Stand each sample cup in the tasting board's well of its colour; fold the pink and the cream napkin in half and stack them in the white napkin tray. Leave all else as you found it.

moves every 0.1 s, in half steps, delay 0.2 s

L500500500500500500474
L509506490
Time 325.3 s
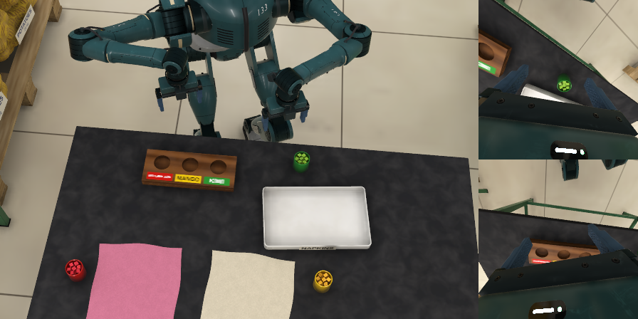C560 R459918541501600500597499526110e390875565 L539918522500600500597500526110e594878572

L522512476
L538522461
L552530446
L553536444
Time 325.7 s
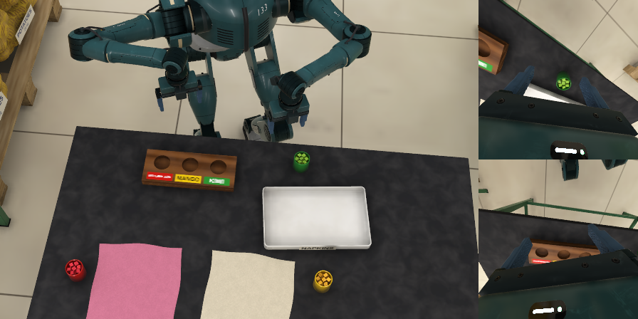C560 R459918541501600500597499526110e390875565 L543920519500600500597500526085e594878572

L548542449
L532540464
L515536483
L503526495
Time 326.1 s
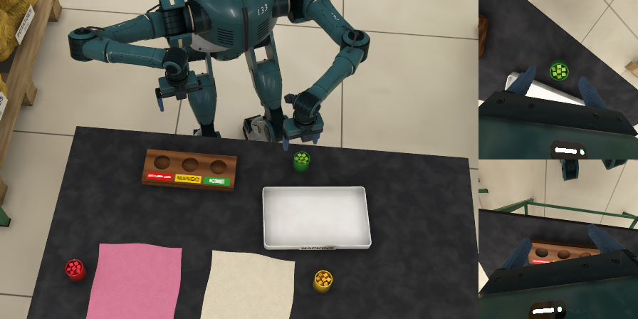C560 R459918541501600500597499526110e390875565 L553928508500600500597500526084e594883571

L500516500
L500508500
hold
hold
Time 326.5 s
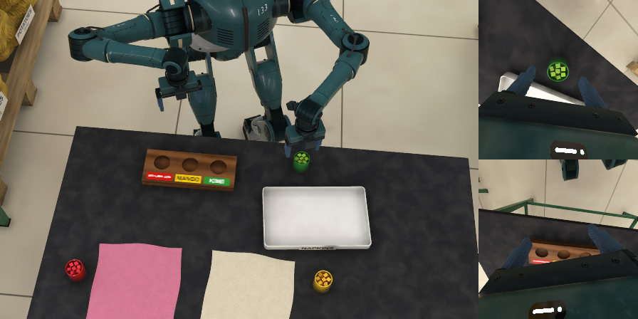C560 R459918541501600500597499526110e390875565 L554933507500600500597500526084e594886570

L500500500
L502514498
L502530498500500500482
L502544498
L502548498
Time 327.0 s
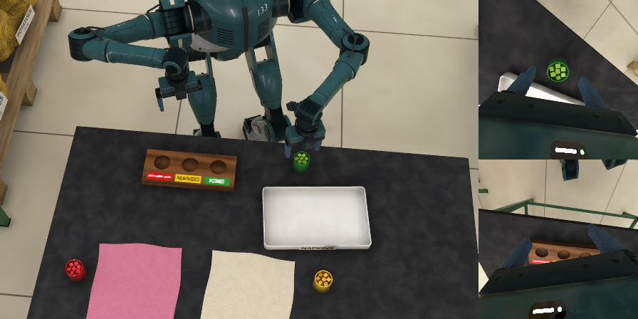C560 R459918541501600500597499526110e390875565 L554934506500600500597500526084e594887570

L504544497
L504532499
L500516500
hold
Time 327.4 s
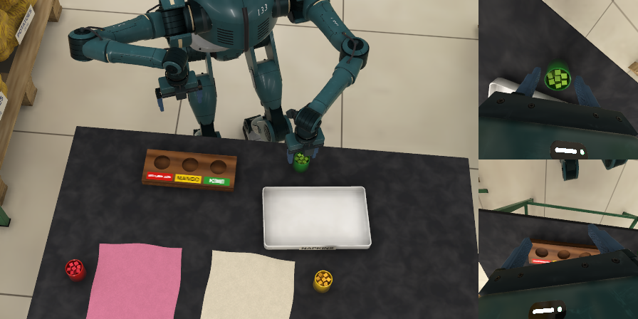C560 R459918541501600500597499526110e390875565 L555944506500600500597500526066e595891570

hold
L500500500500500500477
hold
hold
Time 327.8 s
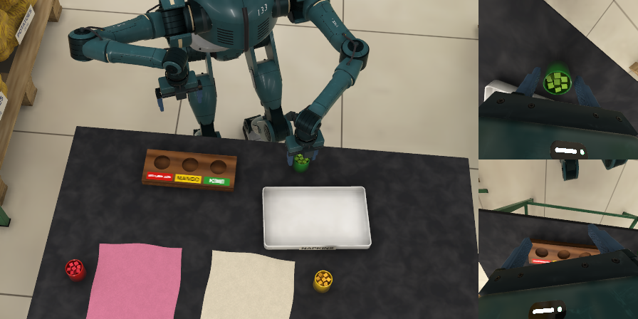C560 R459918541501600500597499526110e390875565 L555946506500600500597500526066e595892570

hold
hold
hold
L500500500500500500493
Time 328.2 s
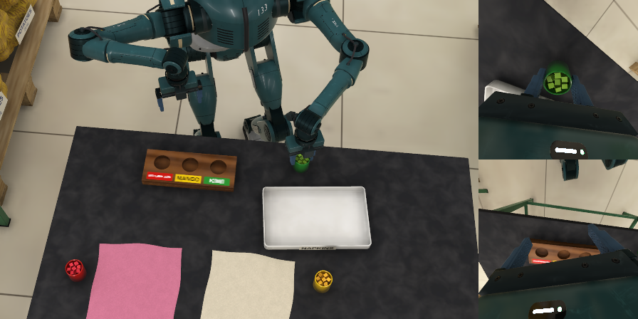C560 R459918541501600500597499526110e390875565 L555946506500600500597500526049e595892570

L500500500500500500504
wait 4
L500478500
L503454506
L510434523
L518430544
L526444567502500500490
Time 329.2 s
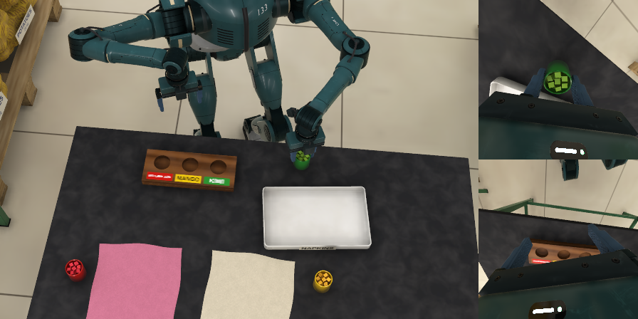C560 R459918541501600500597499526110e390875565 L555939507500600500597500526050e595890570

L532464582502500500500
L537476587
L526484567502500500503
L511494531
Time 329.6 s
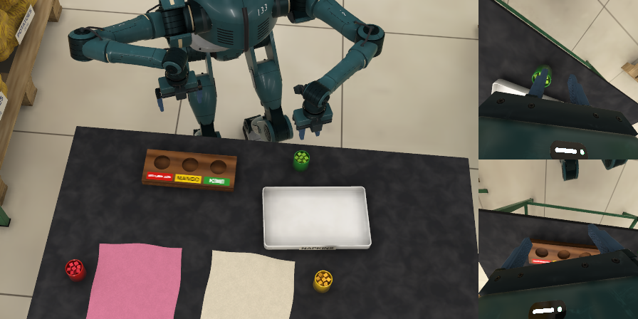C560 R459918541501600500597499526110e390875565 L561929521500600499597500526040e606885578

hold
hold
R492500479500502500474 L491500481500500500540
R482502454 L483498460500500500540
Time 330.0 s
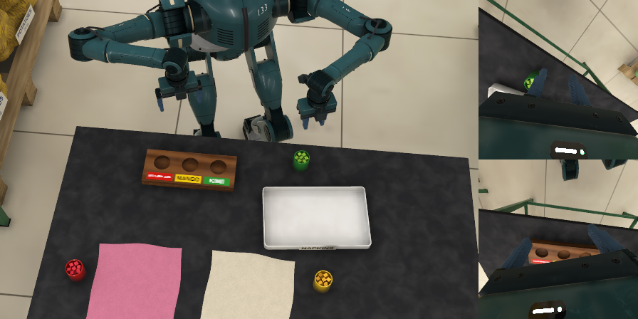C560 R459918541501600500597499526110e390875565 L564927527500600500597500526043e613884584

R474504431500504500500 L473500438500500500532
R469502416500506500500 L469502424
R466502410500506500500 L469508426
R464504409498506502500e514494485 L473516438
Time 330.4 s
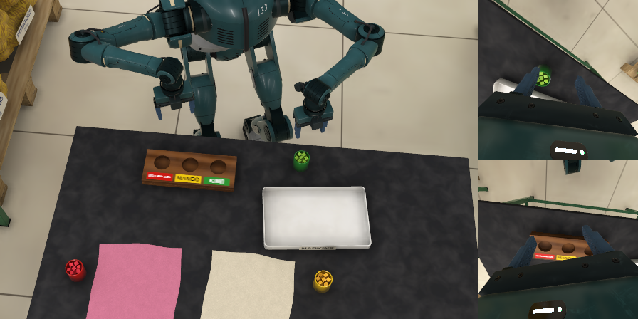C560 R455918530501600500597499524086e390876564 L559927518500600500597500526074e606884578

R464502407498506502500 L483524460
R466502408498506500500 L493528483
R466504410498506500500 L499522496
R469502414498506502500 L500512500
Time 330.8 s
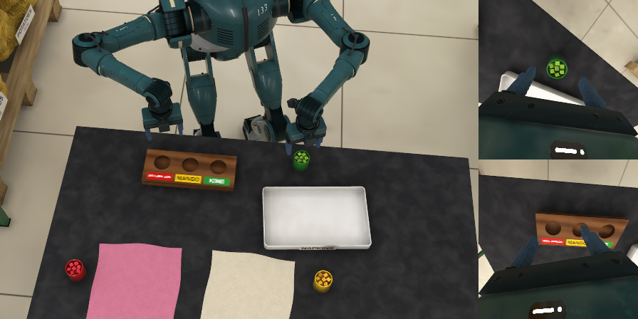C560 R447918511500600501598499519084e393876560 L555931507500600500597500526084e594885571

R476500431
R484500452498502500500
R492500475
hold
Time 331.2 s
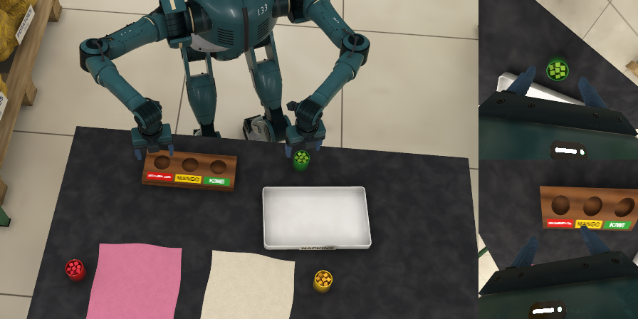C560 R441919495500600501599500516084e399875555 L555933507500600500597500526084e594887570

L500500500
R500500500
L500504500500500500482
L500526500
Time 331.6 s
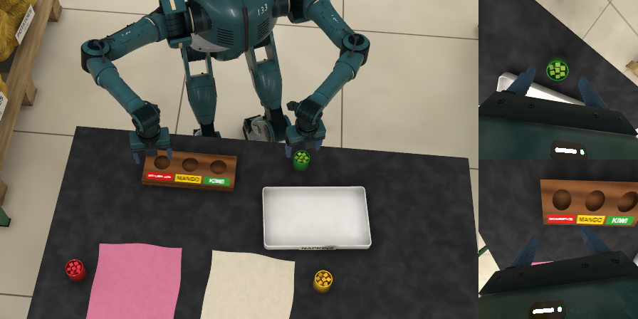C560 R440919493500600500599500516084e400875553 L555933507500600500597500526084e594887570

L500550500
L500558498
L502550498
L500530500
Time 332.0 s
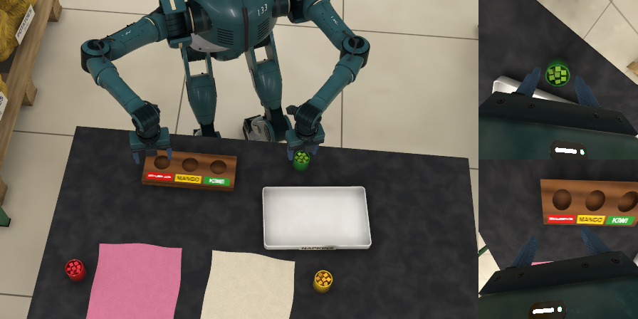C560 R440919493500600500599500515084e400875554 L555940507500600500597500526066e595889570

hold
hold
L500500500500500500477
hold
hold
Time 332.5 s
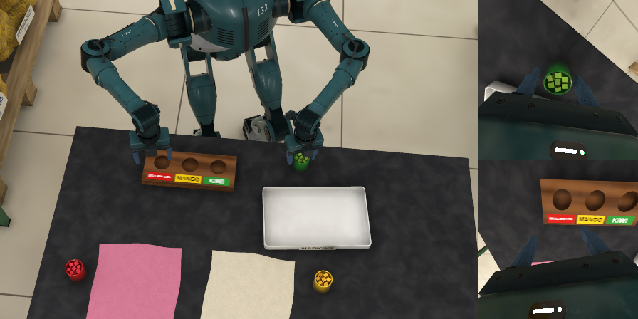C560 R440919493500600500599500515084e400875554 L555946507500600500597500526066e595893570

hold
hold
hold
L500500500500500500493
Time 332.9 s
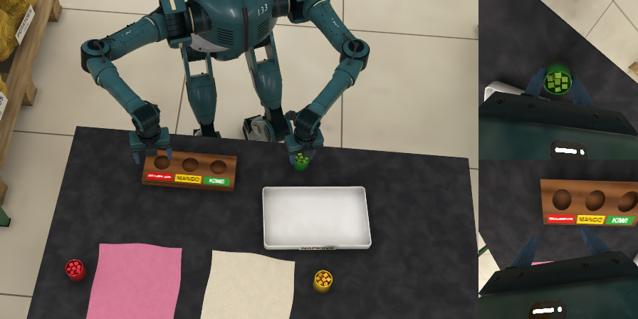C560 R440919493500600500599500515084e400875554 L555946507500600500597500526049e595893570

L500500500500500500504
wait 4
R492502477492506501500 L498476500
R485506450484512503500e509496494 L494450503
R477510425478518502500e514496489 L474430515
R472510407472522503500 L452430528
R471512400468524503500 L429446538
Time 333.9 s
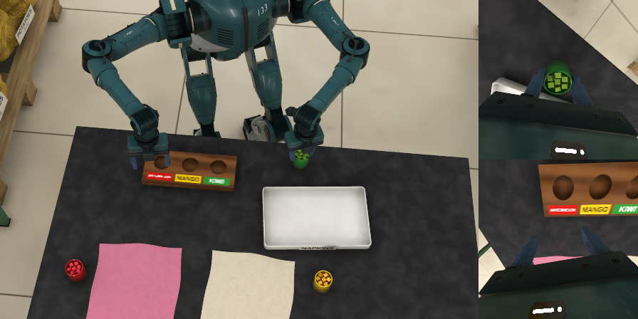C560 R438920486499600493600502510084e401875553 L554939507500600500597500526049e595890570

R470512398466524504500 L416466545
R470510398464522504500 L413476549
R468510398464524504500 L413478549
R468510398466524504500 L413478547
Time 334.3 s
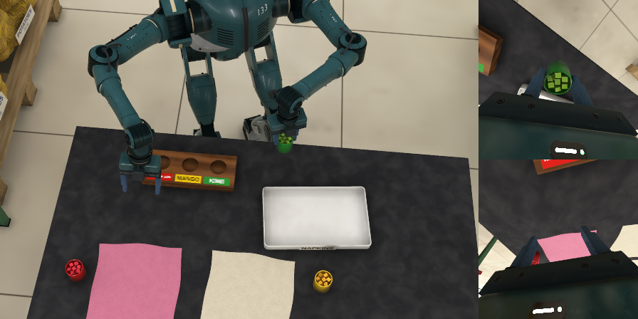C560 R431922465493596472599505491084e406876549 L538929516500600500597500526049e591884569

R471510400466524504500 L416478545
R471508401466522504500 L433484538
R472506405468522503500 L454488528
R479504426474518502500 L478494514
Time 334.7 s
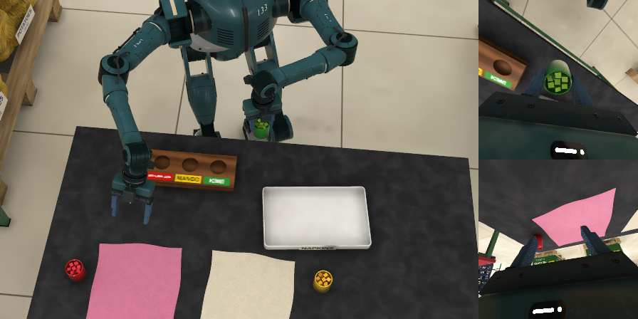C560 R424925444483586452596504472084e413879543 L520924526500600500597500526049e584881567

R487504447480512501500 L492498503
R491502473
R496500490496502501500
hold
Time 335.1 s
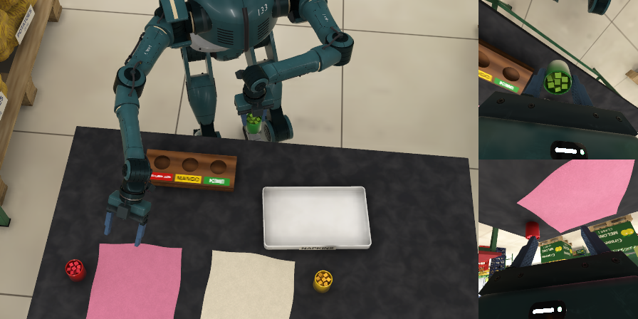C560 R420926430475577441592500461084e425885536 L516923529500600500597500526049e580880566

hold
E509500
L500498500 E533500
E563501
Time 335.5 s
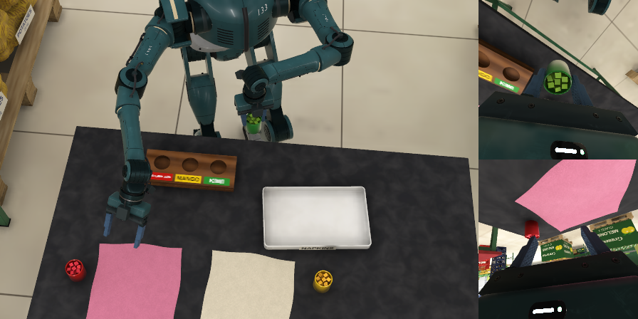C560 R420925429475577441592500461084e426885536 L516923529500600500597500526049e580880566

E586501
E588501
E567501
hold
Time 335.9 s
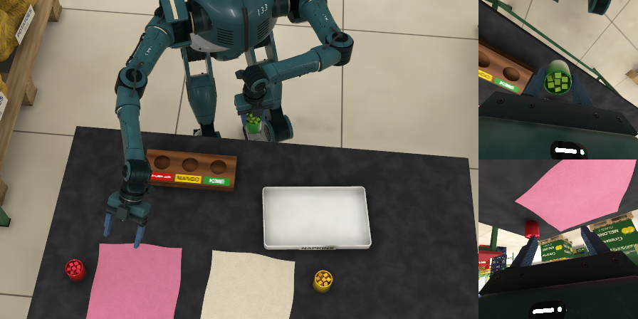C560 R420925429475577441592500461084e426885536 L516923529500600500597500526049e580880566

hold
hold
hold
hold
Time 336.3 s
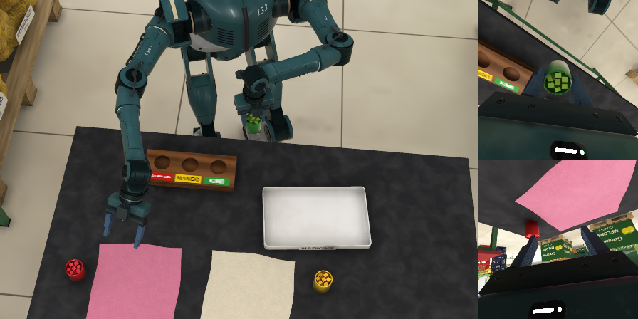C560 R420926429475577441592500461084e426885536 L516923529500600500597500526049e580880566

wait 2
B503498498
B509491494
B518483489
B526475485
L499502498502500501500 B531470481
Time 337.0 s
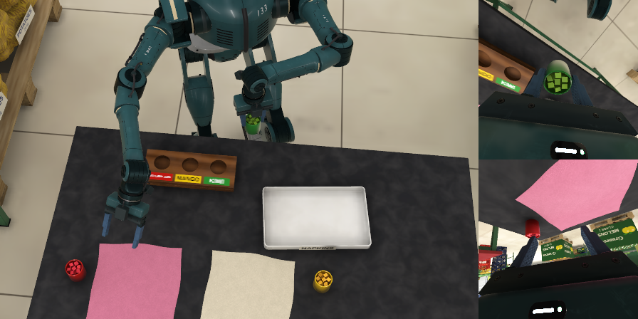C560 R418925429474577441592500460084e424885535 L515923527500600500597500525049e579880564

B532469480
B530470481
B526474484
B519481488
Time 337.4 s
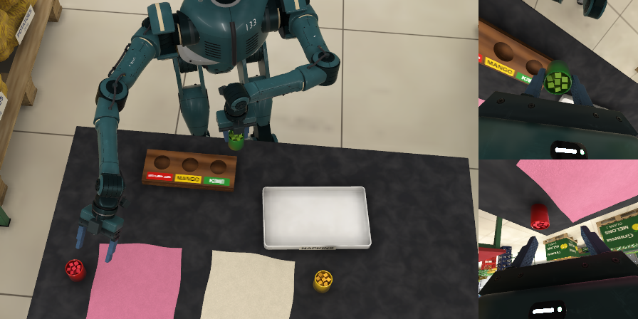C560 R398926418471577443590500455084e411885524 L500923511500600501598500520049e567880545

B511490493
hold
hold
hold
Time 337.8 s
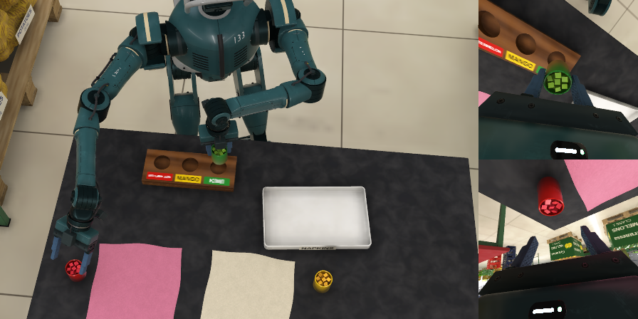C560 R384926411470577444588500452084e400885517 L489924500500600501599500517049e557880532

hold
hold
hold
R502514500 L498516500
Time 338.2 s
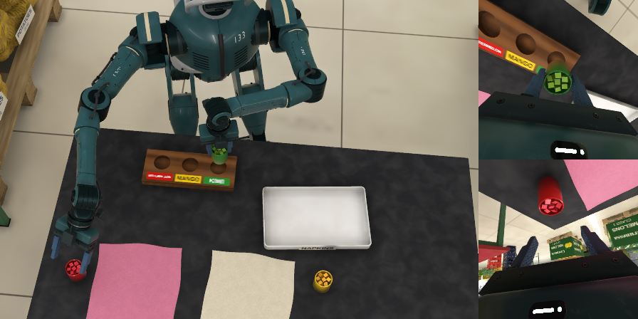C560 R384926412469577444588500452084e401885517 L490923501500600501599500517049e558880532

R506526501 L496532497
R506528501 L494546497
R504520501 L494548499498500500500
R502514500 L496540499
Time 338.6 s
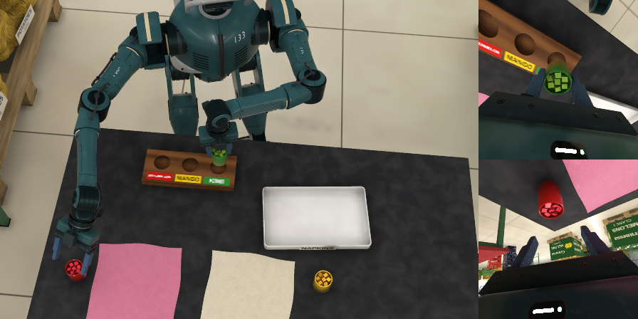C560 R385928412469577444588500452084e400886517 L490927501500600501599500517049e558882532

R500508500 L498526500
L500516498
L500508498
R500500500 L498504500
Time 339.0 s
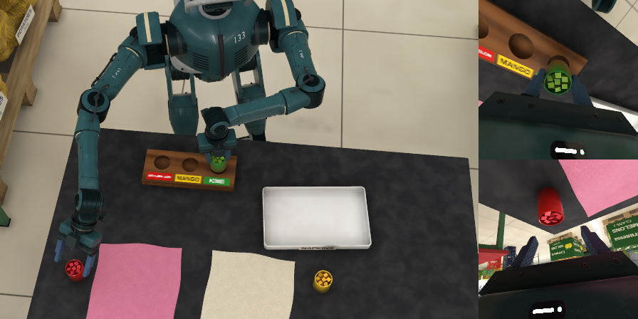C560 R385931412469577444588500452084e400887517 L489935500500600500599500517049e558886531

hold
hold
L500498500
hold
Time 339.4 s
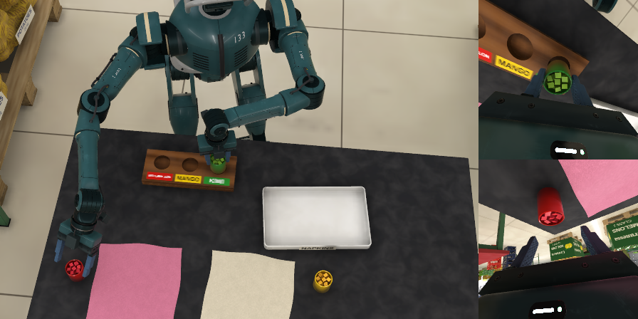C560 R385932412469577444588500452084e400887517 L488936500500600500599500517049e557887531

hold
L502500502
L501502506
L501506508
L501510504
L500512500
L500512500
